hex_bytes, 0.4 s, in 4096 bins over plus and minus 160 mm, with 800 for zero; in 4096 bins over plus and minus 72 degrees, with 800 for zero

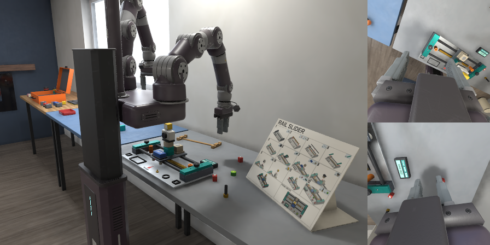R 193 406 1430, -3 100 2, 68 1 73, 34. L -189 216 1631, 0 100 0, 85 0 -53, 85. Base. Camera 567, 0 24 97, 100 1 0

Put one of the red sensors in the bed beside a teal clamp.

4A89FAAC07FF7E1A4DA3F8008067FF80080080017B800800800
